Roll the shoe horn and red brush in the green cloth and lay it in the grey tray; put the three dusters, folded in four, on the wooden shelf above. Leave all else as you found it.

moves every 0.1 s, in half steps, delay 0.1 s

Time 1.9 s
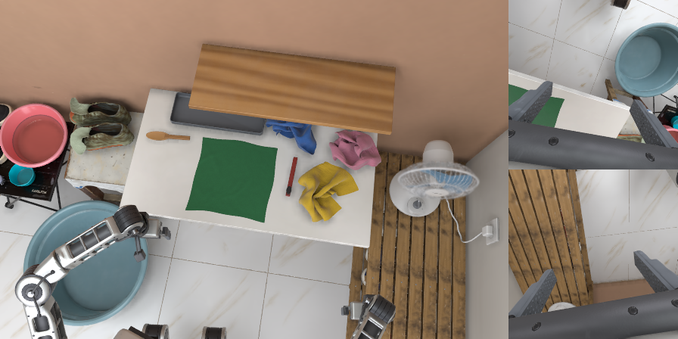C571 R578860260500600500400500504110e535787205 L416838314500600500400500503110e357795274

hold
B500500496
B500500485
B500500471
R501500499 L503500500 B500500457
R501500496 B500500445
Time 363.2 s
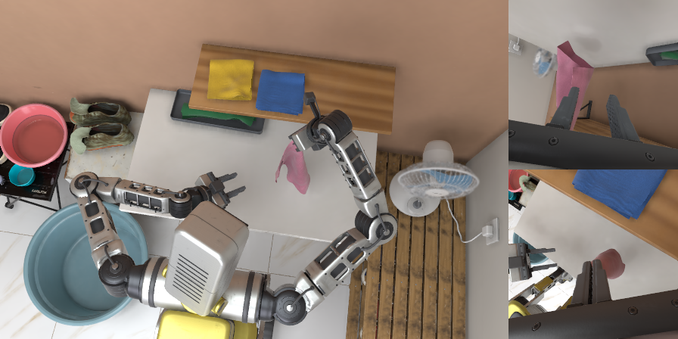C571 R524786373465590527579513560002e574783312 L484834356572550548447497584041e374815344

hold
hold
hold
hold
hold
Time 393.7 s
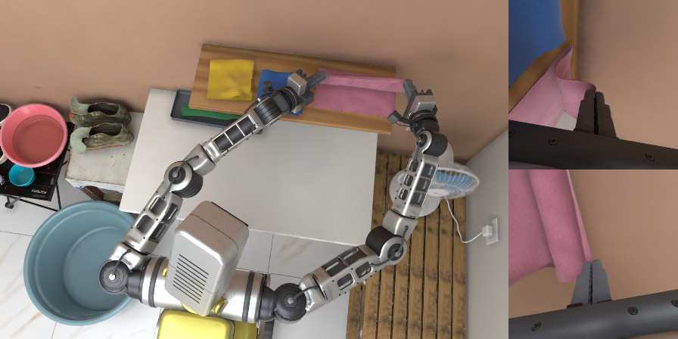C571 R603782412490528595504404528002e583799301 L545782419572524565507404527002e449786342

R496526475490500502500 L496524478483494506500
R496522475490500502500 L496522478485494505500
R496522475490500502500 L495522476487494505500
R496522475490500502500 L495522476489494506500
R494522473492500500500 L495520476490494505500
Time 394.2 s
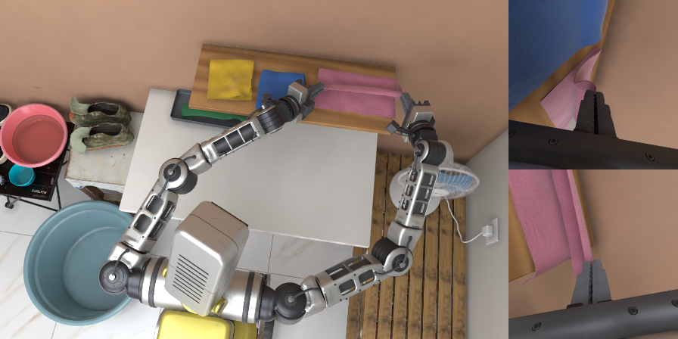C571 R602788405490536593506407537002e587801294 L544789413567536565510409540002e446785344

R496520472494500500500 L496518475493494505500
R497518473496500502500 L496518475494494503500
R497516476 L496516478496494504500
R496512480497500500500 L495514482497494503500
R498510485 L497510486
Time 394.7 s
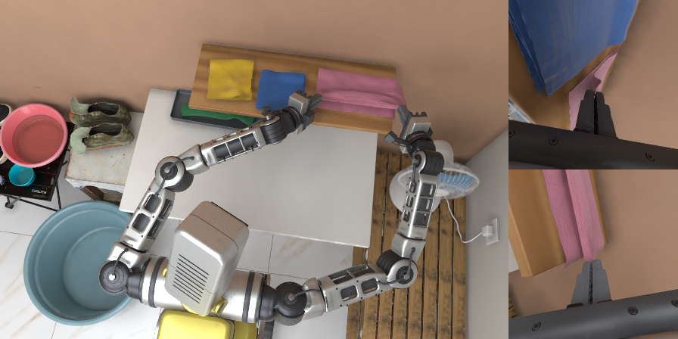C571 R601794398490540591506409541002e590803285 L543794406561542567511412546002e443785346

R498506490 L498506490500498500500
R500504494 L500504494
R500502497
hold
hold
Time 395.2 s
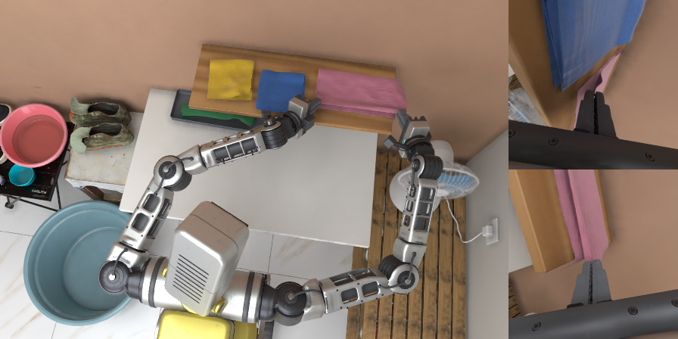C571 R601795396489541591506409542002e591803283 L542795405561542567510412546002e442785346

L499502499
R503500500 L497502497
L497502497
R503498500500500500510 L497502497500498500510
R501498501500500500506 L499500499500498500505
R501496501500500500510 L500496500500500500510
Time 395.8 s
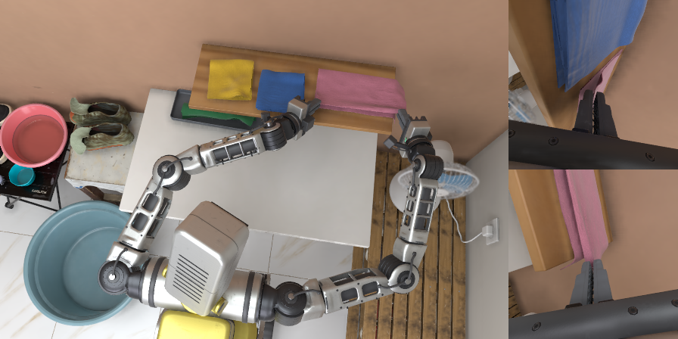C571 R601795396489541591506409542012e591803283 L542795404560542568510412546012e441786346

R499494501 L501494501
R499492504500500500504 L500492503500500500506
R499494504 L500492503
R500496503
hold
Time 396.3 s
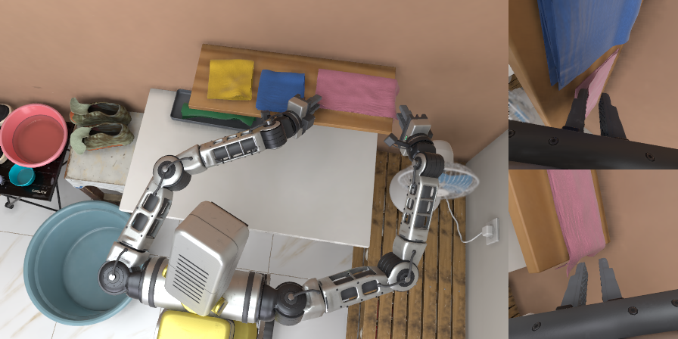C571 R601793397489541591506409542018e590802285 L542793405560542568510412546018e442785346

R501500499
R501500496 L497498497
R502500491 L495498493e490490502
R501500487 L490500491
R499500483 L487500485
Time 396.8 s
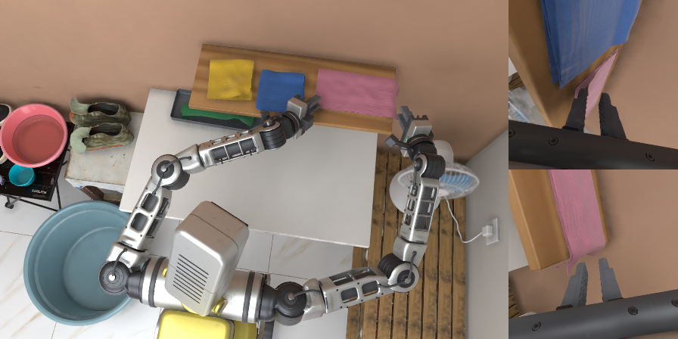C571 R601793396489541591506409542018e590802284 L541793404560542568510412546018e441784346

R498500479 L482500481
R499500475 L480498477
R494500471501500499500 L475496471
R493500466501500496503 L470492467
R490502458502500491500 L464490462
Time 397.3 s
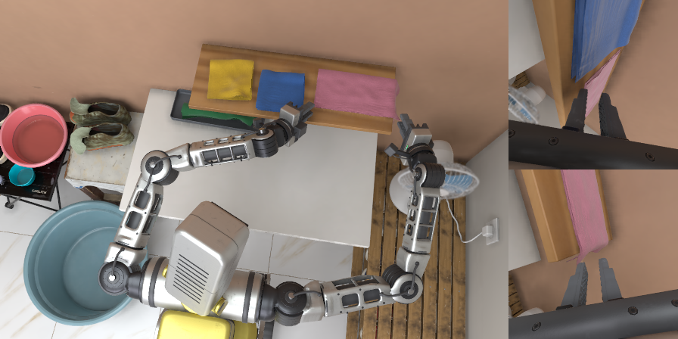C571 R601793389490540591506409541020e592802277 L536793398560542568510412546018e433783349

R488504451505500488505 L461490457500500500503
R487504455508502488500 L458492454
R486506465507504490509 L457494453499500501503
R483512477510508492500 L452496451
R484516482513512498507 L451496450500500500505
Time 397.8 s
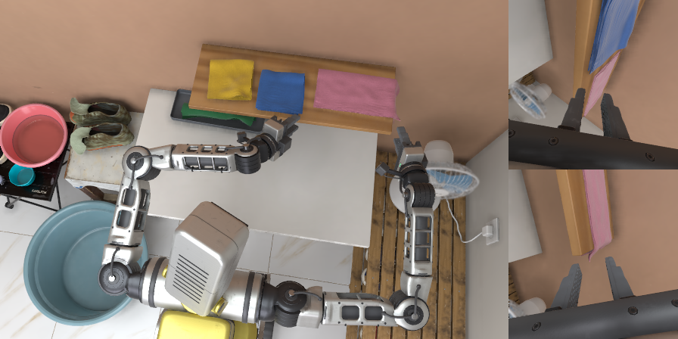C571 R597795378497535594498406535035e593797258 L523790384560542568510412546024e419780352

R484520488516514501500 L448496447e453484501
R487520494514512502504 L446498446499500501506e452484499
R489520501513508501500 L447500449499500501500
R493518507510506501500 L450500451500500500504
R496514513507504501500 L457500461
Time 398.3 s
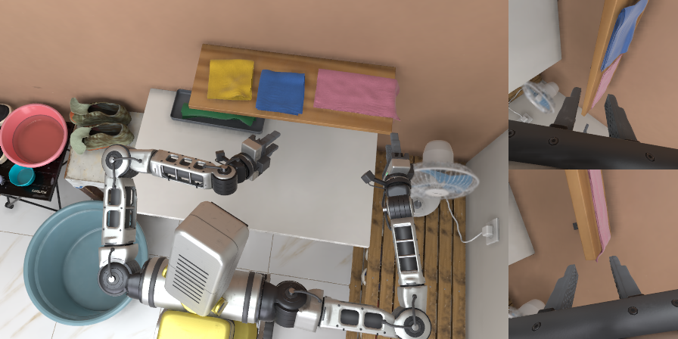C571 R594800377506523597501403523046e592795252 L509790370560542568510411545039e407778352

R496512513504504501500 L466500469
R499508510503502500500 L478500477
R499504507501500499503 L487500485
L493500493
R501502501
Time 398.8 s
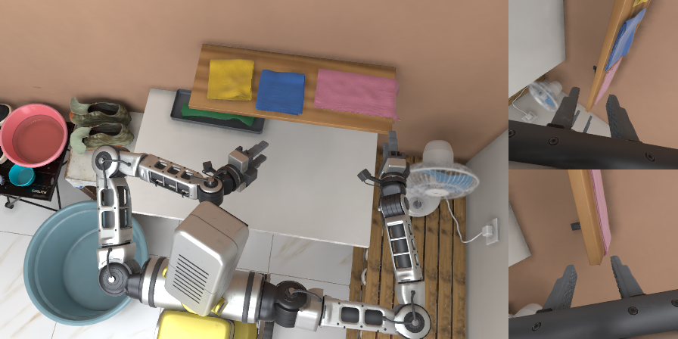C571 R593802379508521598501402521049e593796254 L503789365560542568510412546039e403777352

hold
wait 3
R502500504
R502500510
R501502520
R503502530
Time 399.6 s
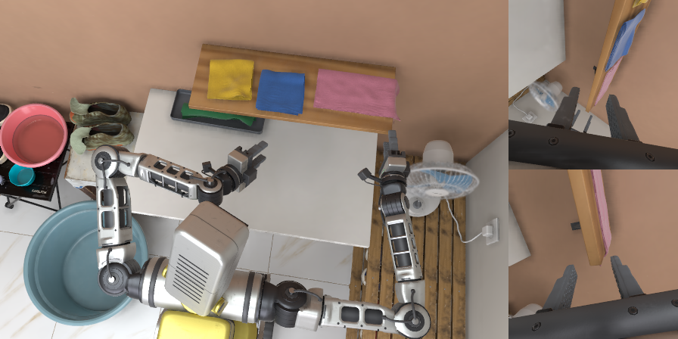C571 R593802381508521598501402521049e593797256 L503789365560542568510412546039e403777351

R503502538
R503502541
R503500544
R506500546
R505500545
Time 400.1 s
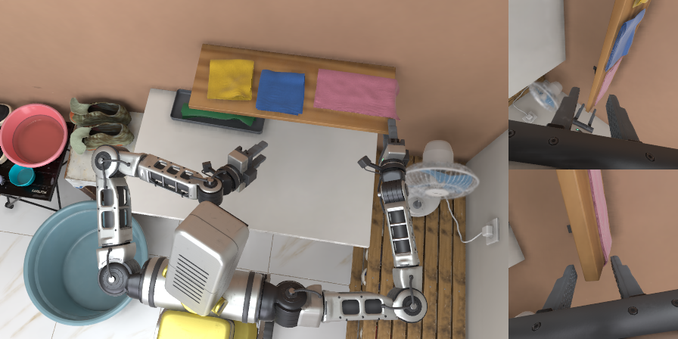C571 R594802390508521598501402521049e593802265 L503789365560542568510412546039e403777351

R505502539
R504500531
R504500522
R508500512
R513498506501500501503
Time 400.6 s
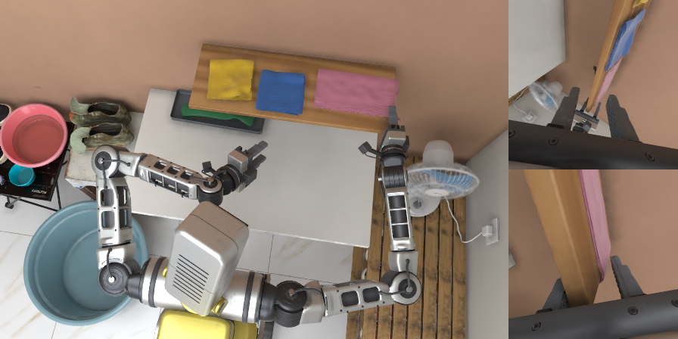C571 R595802400508521598501402521049e592806276 L503789365560542568510412546039e403777351

R516498503
R517496502500500500500
R514496502e500492503
R514496502500498500500e500492503
R511492502e500494506
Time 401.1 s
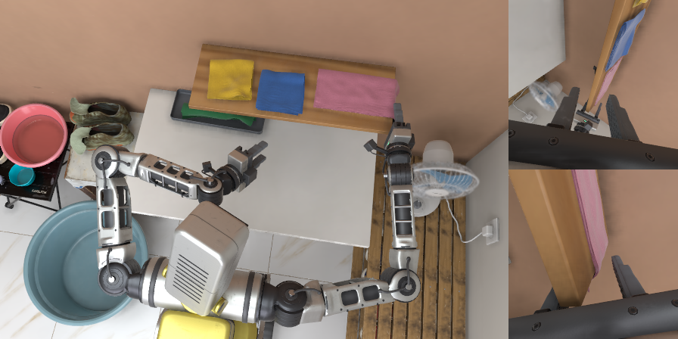C571 R599802401507521598501402521052e592806277 L503789365560542568510412546039e403777352

R510492501500498500495
R507490501500496500500
R507492501500496500500
R504494501
R501496501500498500500
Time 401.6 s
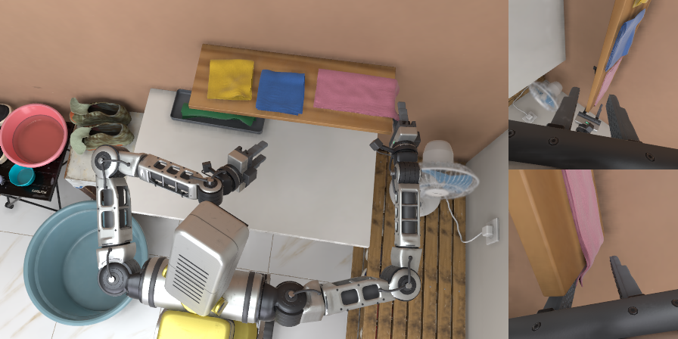C571 R602800401504520598501402520047e592805278 L503789365560542568510412546039e403777352

hold
R500498500
hold
hold
R501500501
R502500504
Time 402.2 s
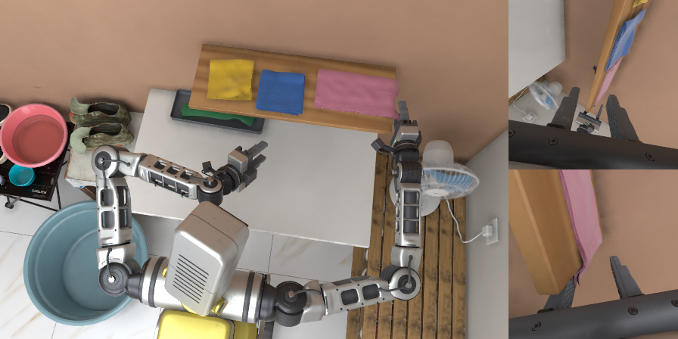C571 R602799402503520598501402520047e592805278 L503789365560542568510412546039e403777352

R502502507500498500500
R502502510500496500500
R503504511
R502504513500498500500
R502504515
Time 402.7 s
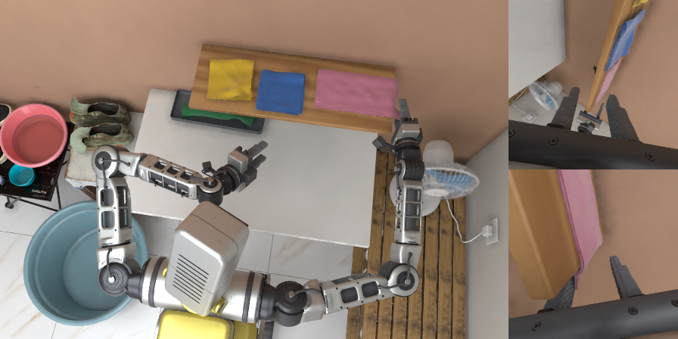C571 R603800404501520598500402520047e591806281 L503789365560542568510412546039e403777352

R502504518500498500500
R502504518
R502504518500498500496
R502500513
R503496508500502500496
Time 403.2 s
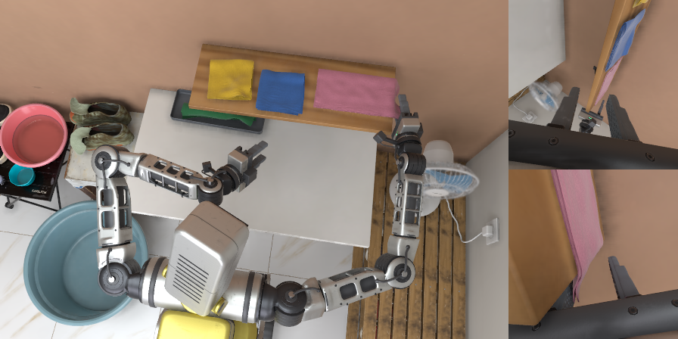C571 R603801409500520598500402520043e590807286 L503789365560542568510412546039e403777352

R504490504
R504488501500502500496
R501488499
R499490499500500500496
R499492499
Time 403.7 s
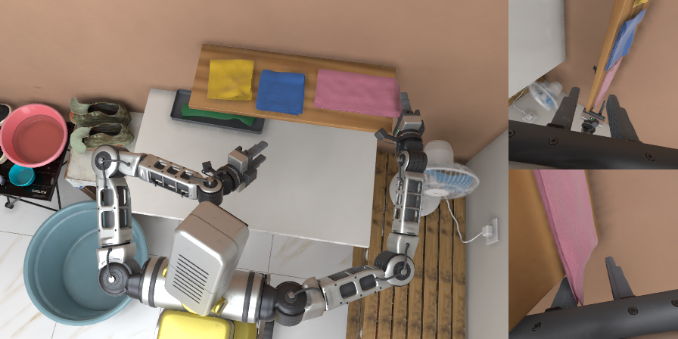C571 R604798409501520598500402520031e589806287 L503789365560542568510412546039e403777352

R499494499500500500496
hold
R500500500500500500497
hold
hold
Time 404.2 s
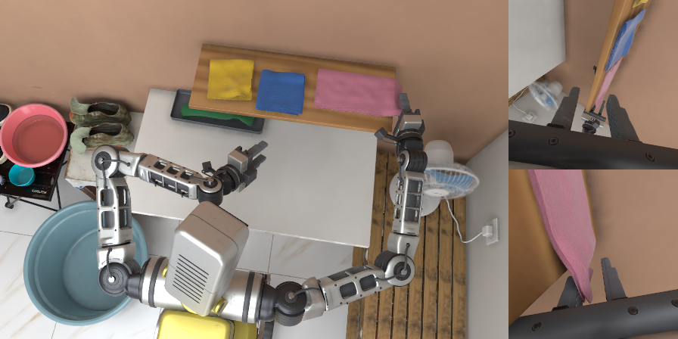C571 R603797409501520598500402520024e589806287 L503789365560542568510412546039e403777352

R500502500500500500496
hold
R500504500500500500496
hold
R501504499500500500496
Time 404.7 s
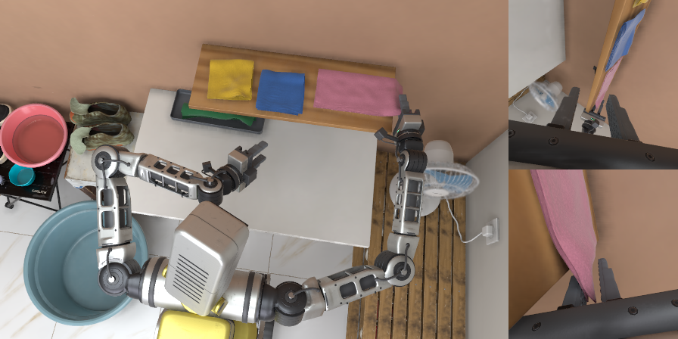C571 R603798409501520598500402520016e589806287 L503789365560542568510412546039e403777352

R501504499
R500504500500500500497
R499504499
R499504499500500500497
hold
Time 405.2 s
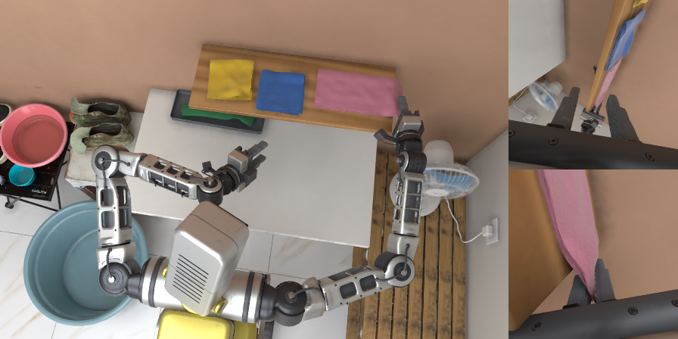C571 R603799409501520598500402520003e589806287 L503789365560542568510412546039e403777352

hold
hold
R500498500499500499497
R500494500
R500486500500500497500
R500480500501500496506
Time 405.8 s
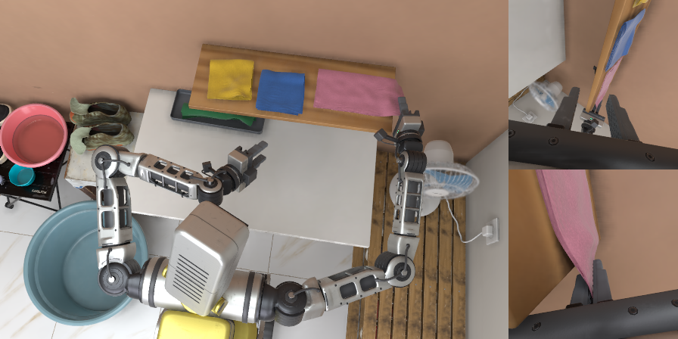C571 R603798409501521598500402521003e589806287 L503789365560542568510412546039e403777352

R500470500503498494500
R497462500502498491500
R496454499501498487500
R491448498502496483500
R486442498503496479500
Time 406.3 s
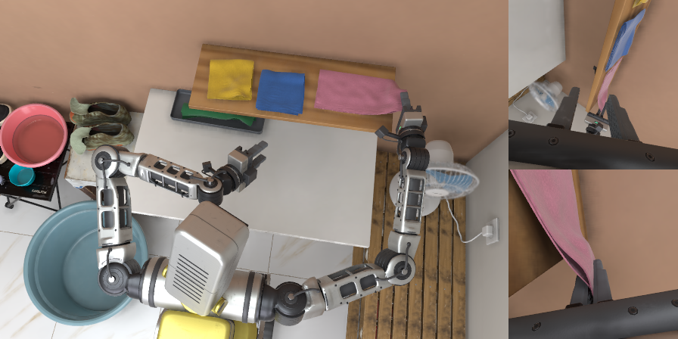C571 R603788408502519598491402519003e589803288 L503789365560542568510412546039e403777352

R479440497503496476500
R476438497503498473500
R474438496504498471500
R474438496504496471500
R477440495503496473500
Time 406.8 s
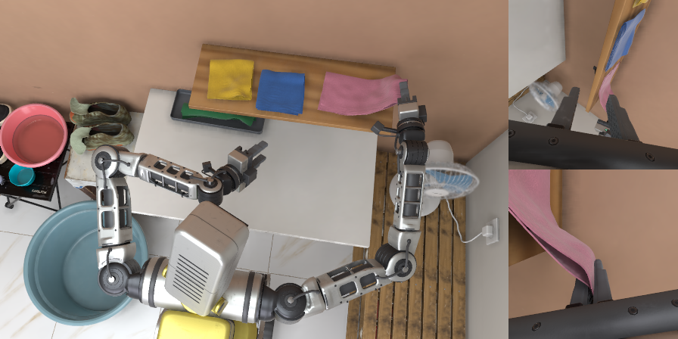C571 R598774408503516599470406516003e588799290 L503789365560542568510412546039e403777352

R477442495501498472500
R478444494501500472500
R481446494502500474500
R487450494502498477500
R490456493502498480500
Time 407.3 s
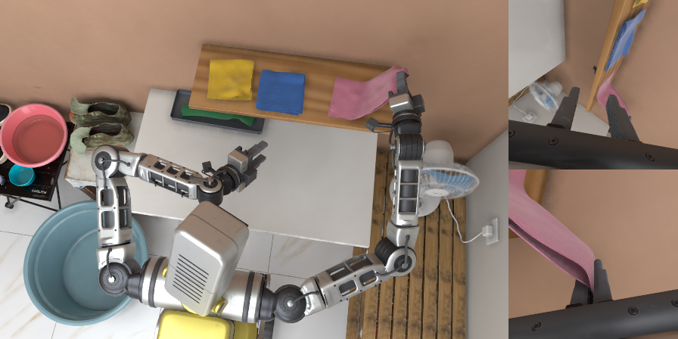C571 R592758406505513599446417514003e587793294 L503789365560542568510412546039e403777352

R490458493501500482500
R491460495499500483500
R494462495501500484500 L500500500
R496466496501500487500
R496466496501500487500
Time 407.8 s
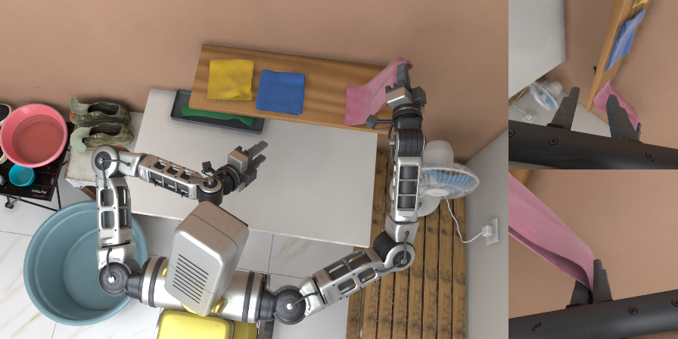C571 R589747404506512599433427513003e585788296 L503789365560542568510412546039e403777352

R498468496501500490500
R500470497500500492500
R500472497501500493500
R500474497501500493500
R500476497
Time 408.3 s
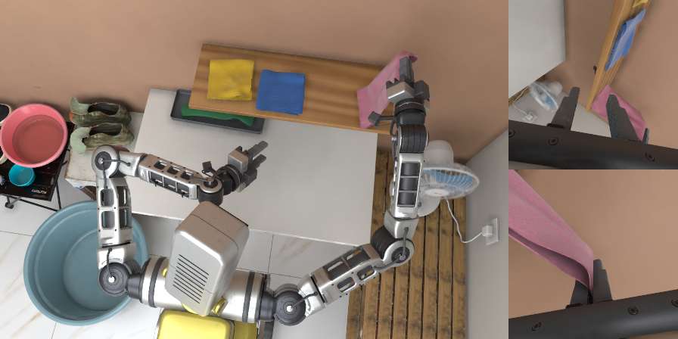C571 R589738404507511599427433513003e583784299 L503789365560542568510412546039e403777352

R500480500500500497500
R500484500500500497500
R501488499
hold
R500496500
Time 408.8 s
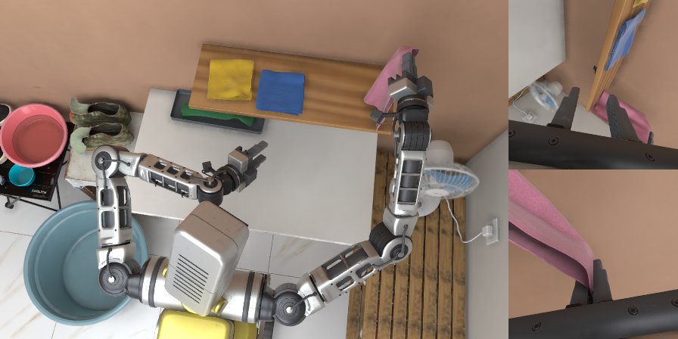C571 R589734403507511599425436512003e581781300 L503789365560542568510412546039e403777352

hold
hold
hold
hold
hold
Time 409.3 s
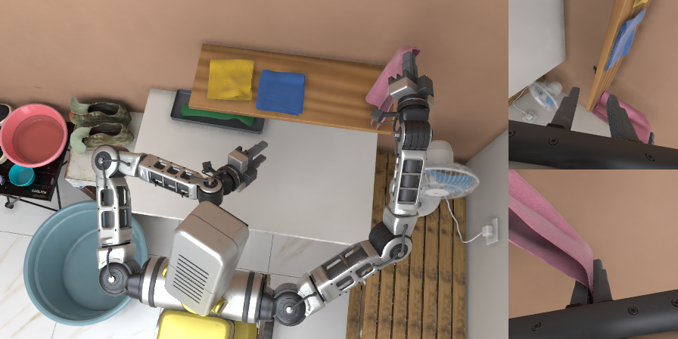C571 R589733403507510599425436512003e581781300 L503789365560542568510412546039e403777352

hold
hold
hold
hold
hold
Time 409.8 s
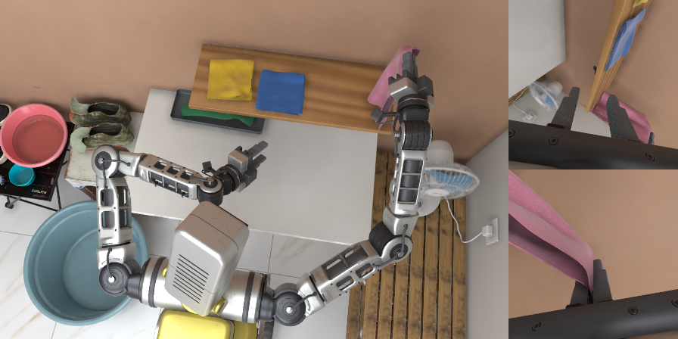C571 R589733403507510599425436512003e581781300 L503789365560542568510412546039e403777352

hold
hold
hold
hold
hold
